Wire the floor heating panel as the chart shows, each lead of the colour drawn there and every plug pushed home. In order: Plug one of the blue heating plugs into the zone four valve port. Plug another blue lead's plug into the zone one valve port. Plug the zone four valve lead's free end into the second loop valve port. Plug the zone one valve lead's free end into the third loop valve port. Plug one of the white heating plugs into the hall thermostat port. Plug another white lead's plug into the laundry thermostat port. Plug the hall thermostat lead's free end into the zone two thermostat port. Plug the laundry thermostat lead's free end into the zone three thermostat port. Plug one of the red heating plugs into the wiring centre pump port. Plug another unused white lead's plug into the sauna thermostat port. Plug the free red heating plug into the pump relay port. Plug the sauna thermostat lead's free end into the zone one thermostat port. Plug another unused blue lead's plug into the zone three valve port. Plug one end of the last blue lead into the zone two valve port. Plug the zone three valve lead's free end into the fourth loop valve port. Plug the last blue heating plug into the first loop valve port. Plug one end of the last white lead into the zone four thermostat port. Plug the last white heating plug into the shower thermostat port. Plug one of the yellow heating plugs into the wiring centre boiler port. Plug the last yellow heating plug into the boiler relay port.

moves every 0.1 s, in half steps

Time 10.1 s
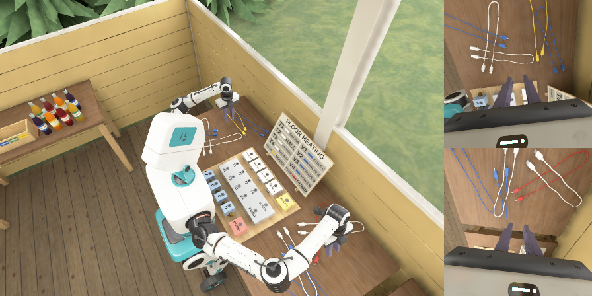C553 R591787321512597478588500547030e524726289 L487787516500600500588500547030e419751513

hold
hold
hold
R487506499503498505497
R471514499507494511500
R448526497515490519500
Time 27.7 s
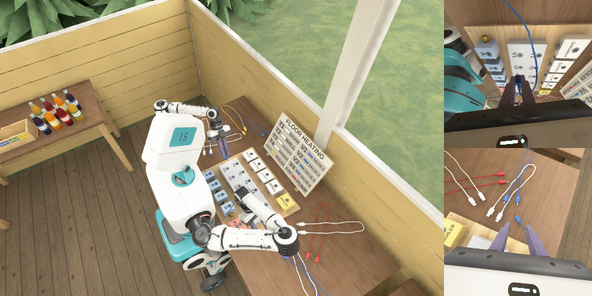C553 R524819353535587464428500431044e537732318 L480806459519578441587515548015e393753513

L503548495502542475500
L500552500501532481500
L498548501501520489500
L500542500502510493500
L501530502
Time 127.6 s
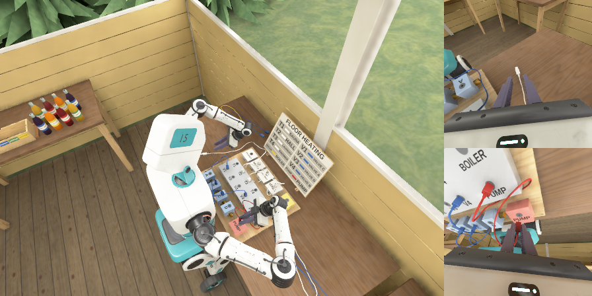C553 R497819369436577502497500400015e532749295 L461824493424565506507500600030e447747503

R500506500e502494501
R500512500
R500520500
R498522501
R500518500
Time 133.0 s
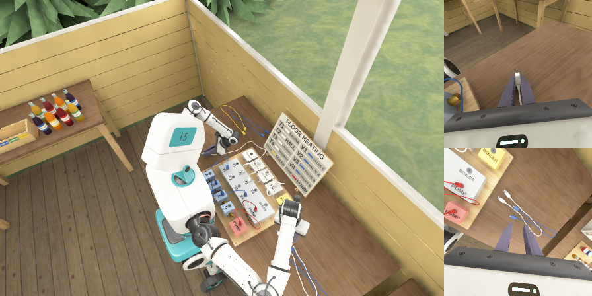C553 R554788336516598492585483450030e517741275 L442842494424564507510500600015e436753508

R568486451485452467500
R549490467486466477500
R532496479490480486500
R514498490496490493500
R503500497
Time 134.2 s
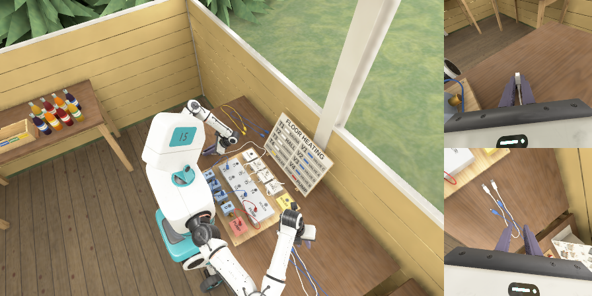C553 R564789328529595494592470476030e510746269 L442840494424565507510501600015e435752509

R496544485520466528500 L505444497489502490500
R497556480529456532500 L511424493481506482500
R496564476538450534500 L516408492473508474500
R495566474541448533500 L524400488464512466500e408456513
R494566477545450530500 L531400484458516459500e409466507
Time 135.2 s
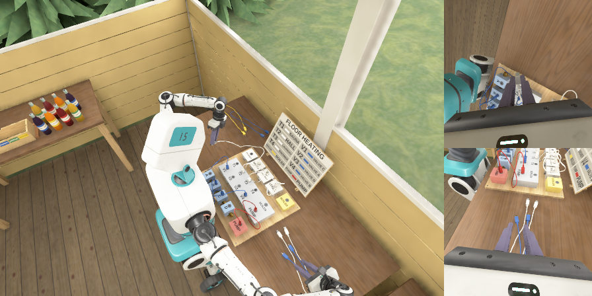C553 R561821316460570559585505553030e516752273 L463801483478593472551536578015e404739513

R502520493521488501500 L603500444472524447500
R499508496 L600506447474524447500
R499502498 L592514449476524446500e499518502
L578530459480522447500
R502500499500500500500 L560542468483518451500
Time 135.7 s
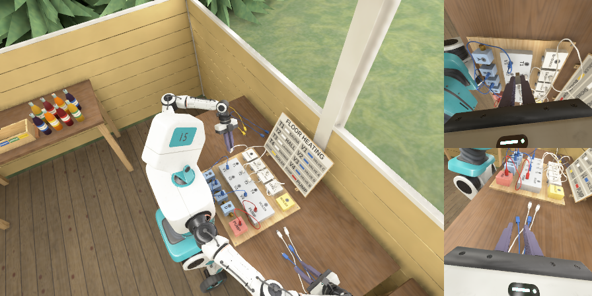C553 R561824315456564563582500557030e520755277 L489804469513586452582518555015e406744514

L538556480485512458500
L522562488490508470500
L509558496495506481500
L502548499499504490500
L498534501
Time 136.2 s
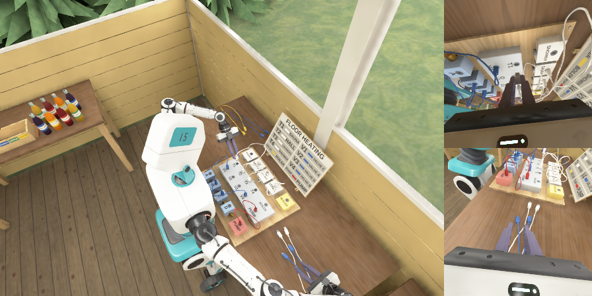C553 R562824315456564563582500557030e520755278 L495819466530577443589500546015e402752514

L498522501
L500510500
hold
hold
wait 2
L500506500
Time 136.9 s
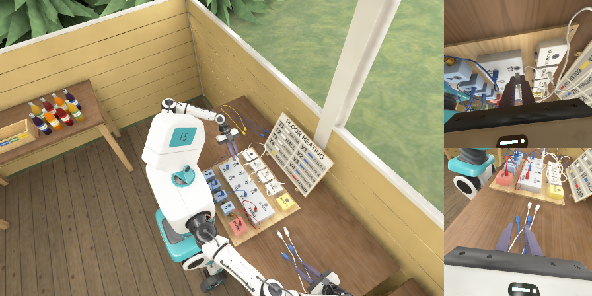C553 R562824315456564563582500557030e520755278 L495822466530577443589500547015e402753514

L500514500
L500520500
L500520500
L500518500e504496501
L500516500e506496500
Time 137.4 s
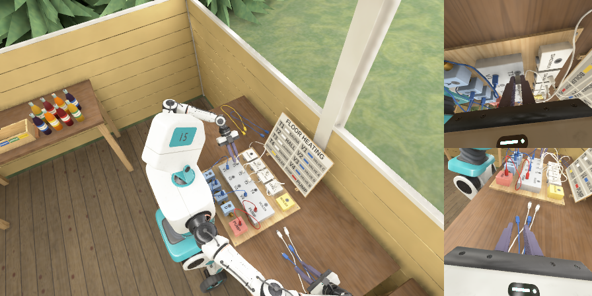C553 R562824315456564563582500557030e520755278 L495826466530577443589500547015e403753514

L502510499
L500510500
hold
hold
hold
L500512500
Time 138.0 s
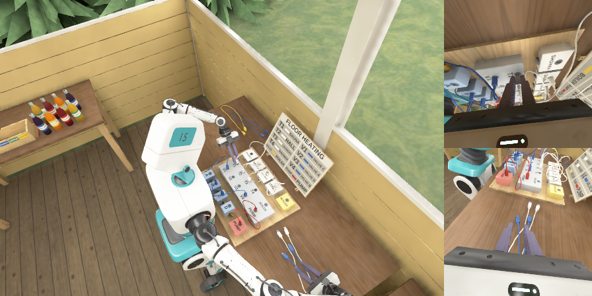C553 R561824315456564563582500557030e520755278 L495827466530576443589500547015e404753514

L500516500
L500520500
L500524500
L500528500
L500530500
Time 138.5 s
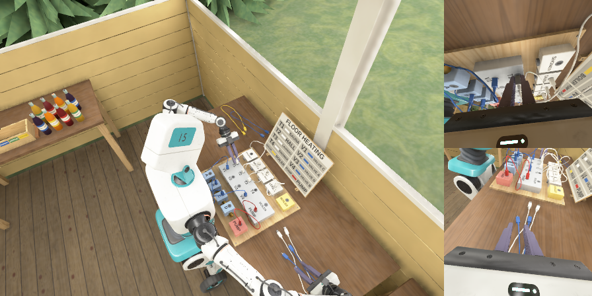C553 R561824315456564563582500557030e520755278 L495828466531576442589499546015e404754514

hold
hold
R501500502
hold
hold
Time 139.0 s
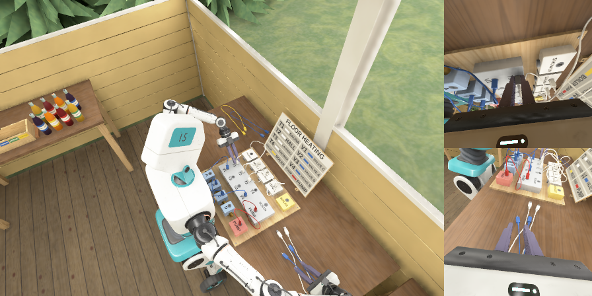C553 R561824315456564563582500557030e520755278 L495829466530576442589500546015e404755514

L500510500
L500502500502498501515
L500500500
hold
hold
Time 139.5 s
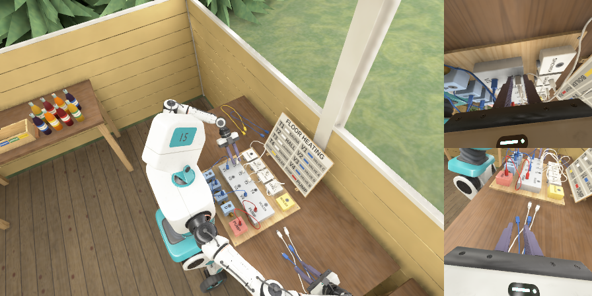C553 R561824315456564563582500557030e520755278 L495829466530576443588500547030e404754514

R499502502 L498498501
R494508510 L497490503
R485518520500498500500 L496480509
R473534538 L492462517
R465546555500498500500 L488444524
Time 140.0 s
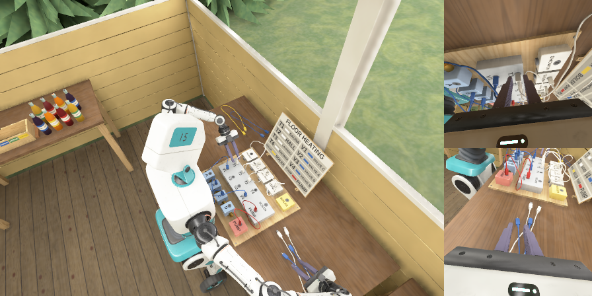C553 R558828320455564562581500558030e518756276 L494825468530577443588500547030e401753514

R465548555 L487422528
R470548545500498500500 L486408533
R481542530 L486406543505502503500e481474497
R490534517 L486414557510502506500e498472499
R496526507 L488430573517500510500e508476500
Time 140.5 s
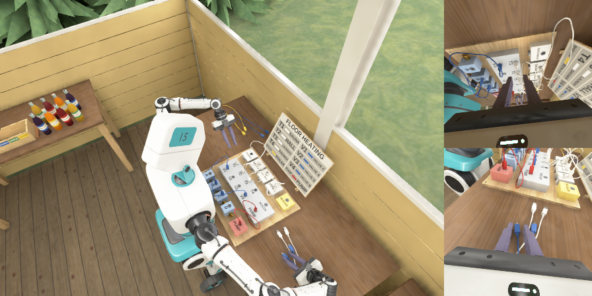C553 R551840331454564562580500559030e518758276 L490801479529579446588499547030e395747513

R497516503500500500470 L491446591524500514500e521476501
R499508502 L492460605529500517500e535470501
L494468611531500517500e541466500
L495474602529500515500e539472498
L496478588526500514500
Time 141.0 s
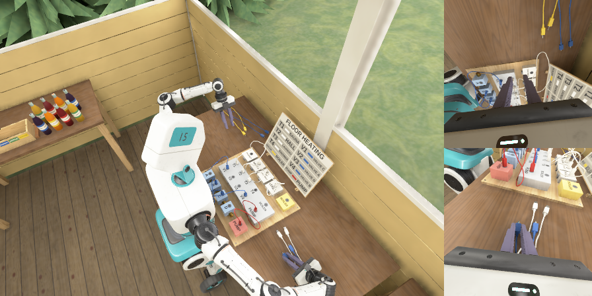C553 R550842331454564562580500559015e519759277 L487789507517593468588500547030e403740513

L498486563519500510500
L499492537514502507500
L501498518
hold
L501502502
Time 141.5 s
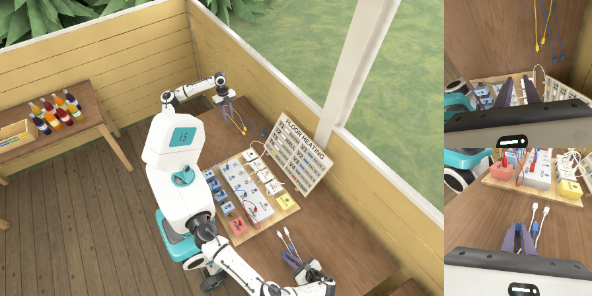C553 R550842331454564562580500559015e519759277 L487786516512597478589500546030e408737513

hold
hold
R500494500 L504504501498492501505
R502482499499502498500 L507508502496482501500
R505462495501502496500 L510512506494468502500
R507446488502504491500 L514514507492454502500
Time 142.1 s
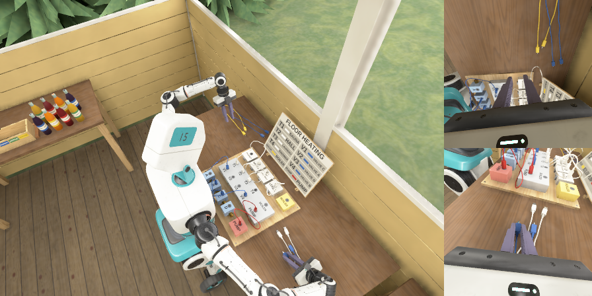C553 R551838331456565562581499559015e517757274 L488788517514596477581502558035e407738513

R514428482502506485500 L519518510490442503500
R520412472503508481500 L523522510486434504500e492504500
R527402462506512474500 L523524510485430504500e492502500
R532398455508514469500 L523524510482430503500
R535396452509514465500 L523524510480432503500
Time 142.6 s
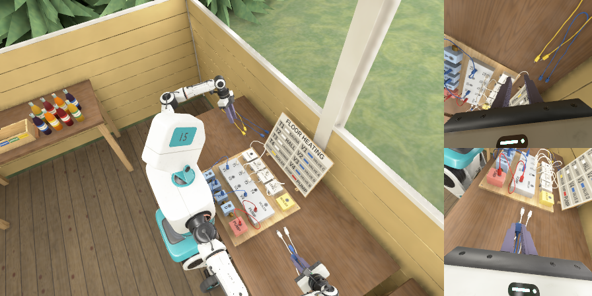C553 R557813322478569568584478550015e500753262 L494794520526594477532515594035e406740514

R537398451509514465500e437508473 L523524510478432504500
R537398451509516465500e445516479 L523524510476432504500
R536396449509516465500e450518484 L523524510474432505500
R536398449509516463500 L524522512472432505500
R539398451511516462500 L523524510472434505500
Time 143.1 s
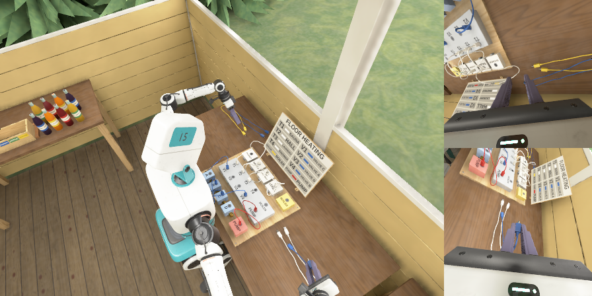C553 R568784308513565575576445534015e485756256 L501800523537589475469537588035e405743514

R537396453511516464500 L523524510470436506500
R534394454512514466500 L523524510468436504500
R529394460510514466500 L523524510466436505500e500502500
R525390469510514468500 L523524510464438505500
R517388477511514470500e504508501 L526522512464438505500
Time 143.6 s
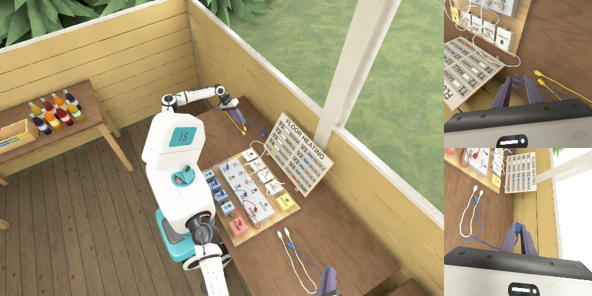C553 R576755296542548577558420518015e482757255 L507807526549584474426555539035e405745514

R511384487509512473500 L523524510462440506500
R507380494508510475500 L523524510460440506500
R502380499508510475500 L524524512460440506500
R500380500510510475500 L523524510458442505500
R500380500510510477500 L523522510456444505500
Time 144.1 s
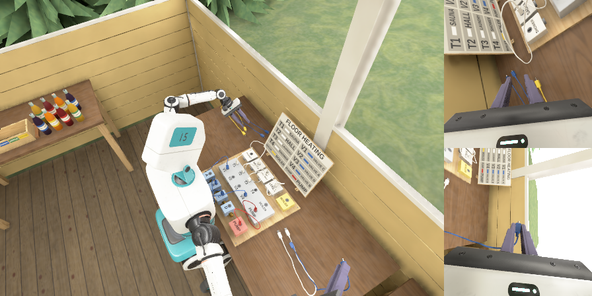C553 R578722295560529575538408505015e486756256 L514814529559577474420552471035e407749514

R500378500509508477500e516490506 L523524510454446506500e515508500
R501378502509508477500e541478514 L523524510454446506500
R501378502509508477500e550476518 L524522512452446506500
R502378499510510477500e547472521 L523524510452450506500e514526498
R502378499510510477500e543466524 L521522509456456505500e510534497
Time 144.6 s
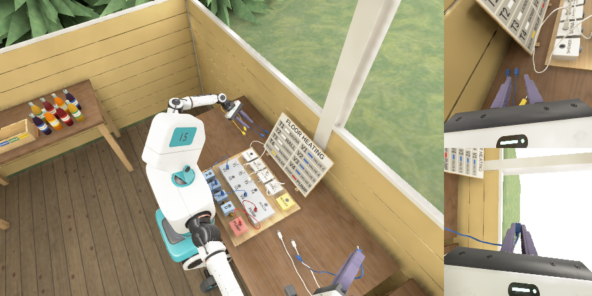C553 R578688295570509571518402495015e498748261 L521820532568568474447521418035e412753514

R500378500510510475500e539460525 L517518508464464505500e506534498
R500382500510510477500 L512510507474474503500e501524498
R499390498509510479500 L507508502484484500500e498520499
R500406500508508482500 L502502501492494500500
R500426500506506484500
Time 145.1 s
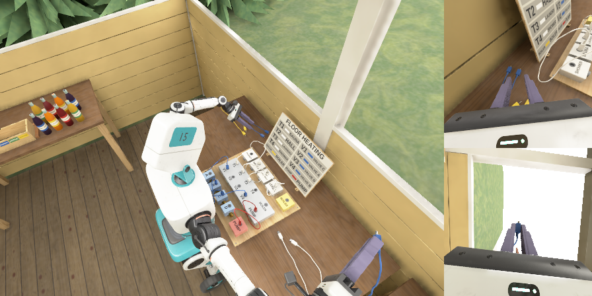C553 R578657295575488565497401486015e508735269 L523824533572564474466500406035e413760514

R501448498505504488500 L502500499
R501468498504502493500
R500486500
L498500501
hold
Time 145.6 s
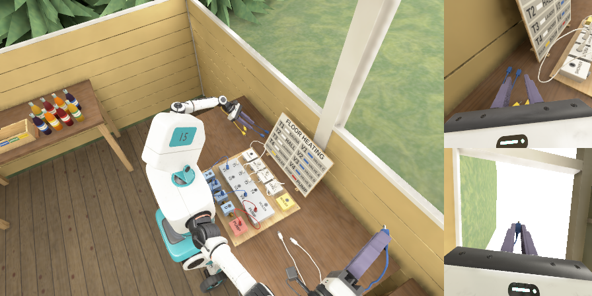C553 R578649295575482564491402483015e510732271 L523824533572564473466500406035e413760514

hold
hold
hold
hold
hold
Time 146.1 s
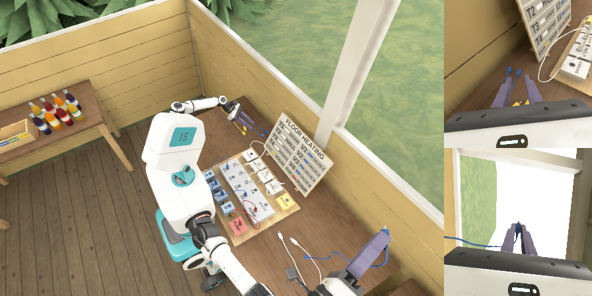C553 R578649295575482564491402483015e510732271 L523823533572564473466500406035e413760514

hold
hold
hold
hold
hold
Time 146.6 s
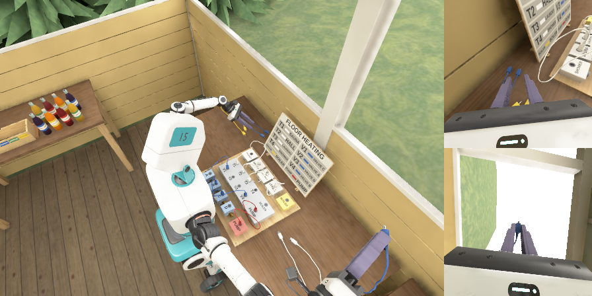C553 R578649295575482564491402483015e510732271 L523823533572564473466500406035e413760514

hold
hold
hold
hold
hold
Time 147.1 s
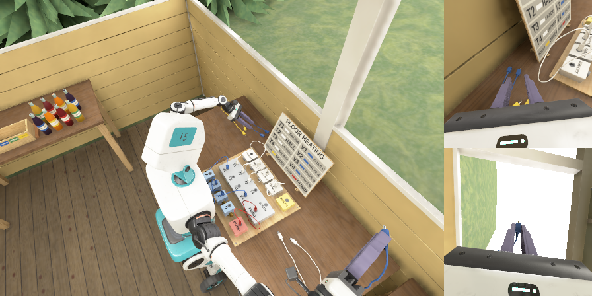C553 R578649295575482564491402483015e510732271 L523823533572564473466500406035e413760514

hold
hold
hold
hold
hold
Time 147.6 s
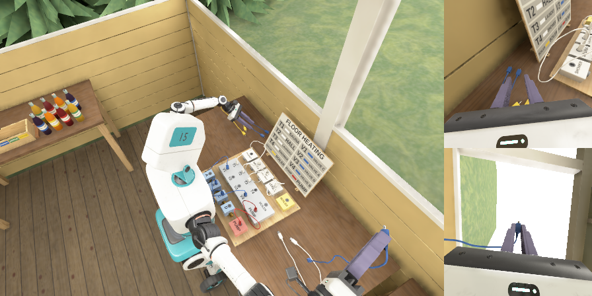C553 R578649295575482564491402483015e510732271 L523823533572564473466500406035e413760514

hold
hold
hold
hold
hold
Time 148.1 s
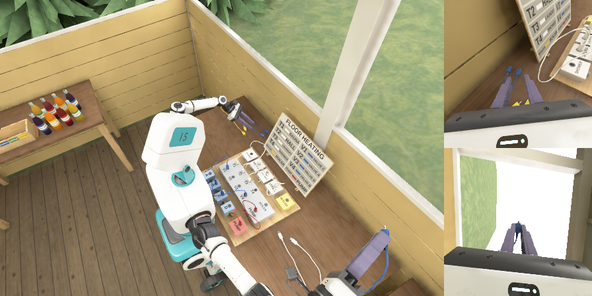C553 R578649295575482564491402483015e510732271 L523823533572564473466500406035e413760514

hold
hold
hold
hold
hold
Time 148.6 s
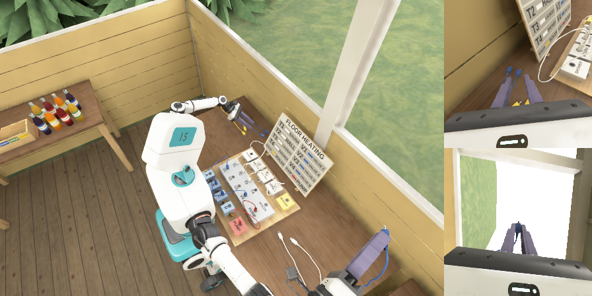C553 R578649295575482564491402483015e510732271 L523823533572564473466500406035e413760514

hold
hold
hold
hold
hold
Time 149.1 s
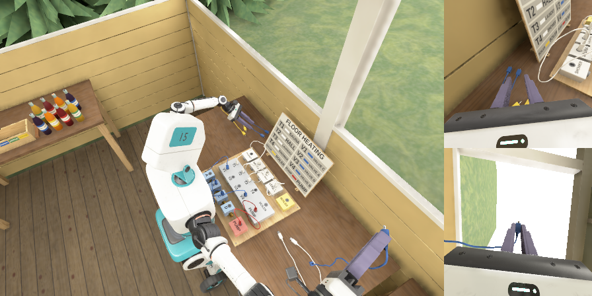C553 R578649295575482564491402483015e510732271 L523823533572564473466500406035e413760514

hold
hold
hold
hold
hold
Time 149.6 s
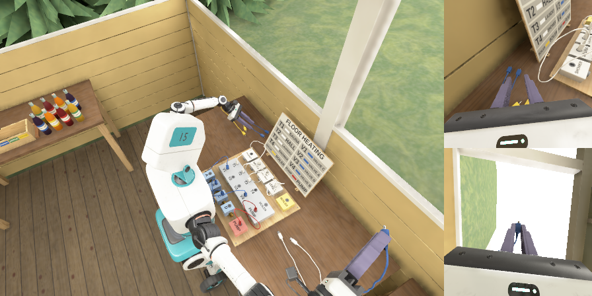C553 R578649295575482564491402483015e510732271 L523823533572564473466500406035e413760514

hold
hold
hold
hold
hold
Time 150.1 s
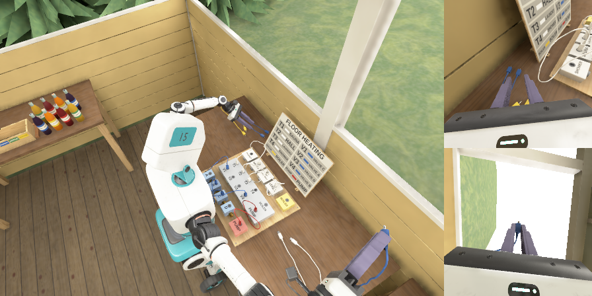C553 R578649295575482564491402483015e510732271 L523823533572564473466500406035e413760514

hold
hold
hold
hold
hold
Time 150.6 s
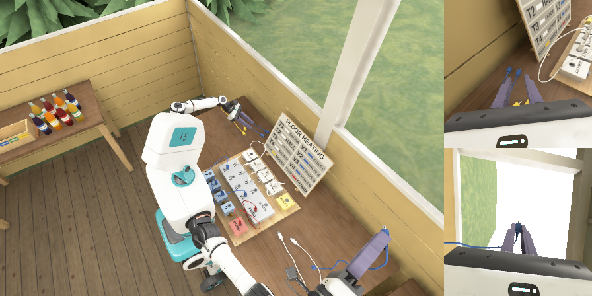C553 R578649295575482564491402483015e510732271 L523823533572564473466500406035e413760514

R504500507
R508502516502500501500
R518506530505500503500
R526510543505498505500
R534512559508498506500
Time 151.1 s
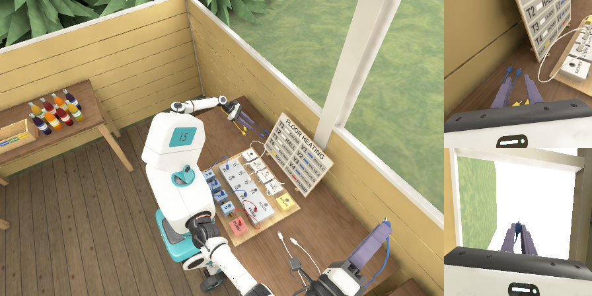C553 R581651301575482563493402480015e511734271 L523823533572564473466500406035e413760514

R539514571510498508500
R542516576510496508500
R545516577510496508500e510506508
R545516577511498510500e511500510
R543514578511498510500
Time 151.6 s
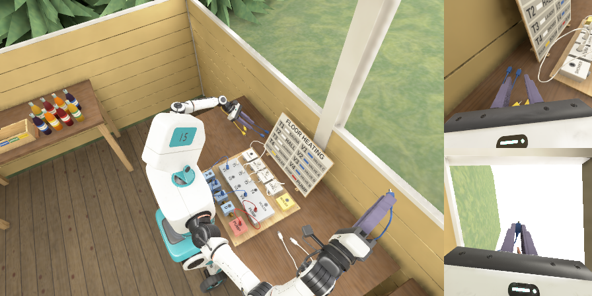C553 R593655321575482563502404471015e513736273 L523824533572564473466500406035e413760514

R545516577510496508500
R547516577510496508500
R547516577511498510500
R543516578511498510500
R542518576513498509500
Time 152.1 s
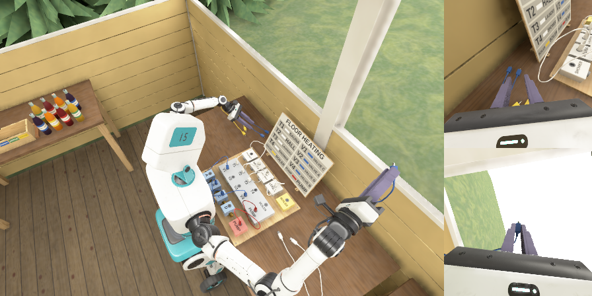C553 R606659343575482564511408461015e520735280 L523823533572564473466500406035e413760514

R539524571513498511500
R531540562513496517500
R518556555515494525500
R505576544519492534500
R492594533520490544500e486518477
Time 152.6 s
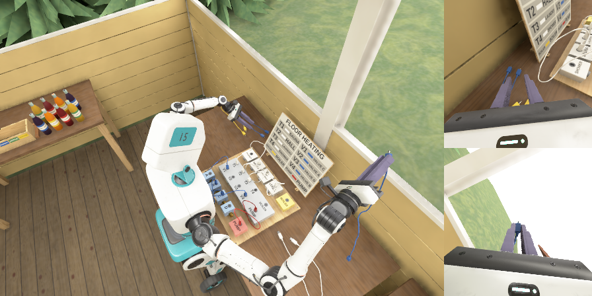C553 R612673360575489565532420449015e524737284 L523824534572564473466500406035e413760514

R482608525521490550500
R471614522522492554500
R461614526519494559500
R450606531518496563500
R439598536515498566500
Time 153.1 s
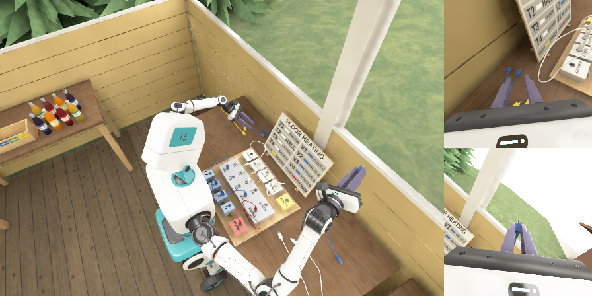C553 R603703368570515569568459440015e519742277 L523823533572564473465500406035e413759514

R429590539514500569500
R422584543512504569500
R417582546508506570500
R415582547506508573500
R415580547504510573500e516484521
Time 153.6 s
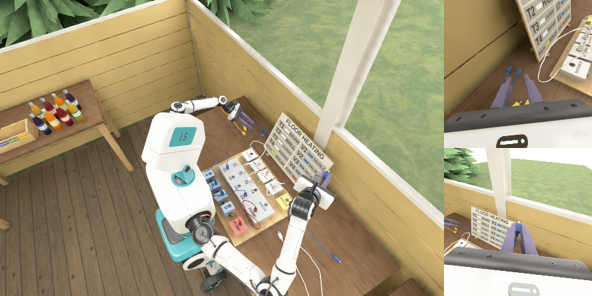C553 R581727379552550570574515435015e521741280 L523824533572564473466500406035e413759514

R415580547502514572500
R415580547500516570500
R415582547497518569500
R415582547495522569500
R415580547493524568500
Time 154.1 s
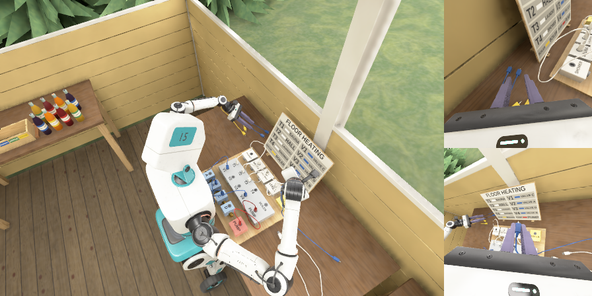C553 R557750392520576562538553424015e527738288 L523823533572564473466500406035e413759514

R417580546490524567500
R416580544486524568500
R414580545484526566500e525506547
R415580547479526563500e525510549
R415580547477526562500e525514556
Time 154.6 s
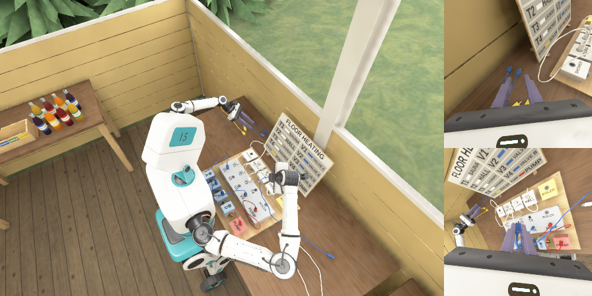C553 R534772404482585549484547413015e534740301 L523823533572564473466500406035e413759514

R417580546474526560500
R419580546473526556500
R419582548475522548500
R421584547479516538500
R427584546484512527500
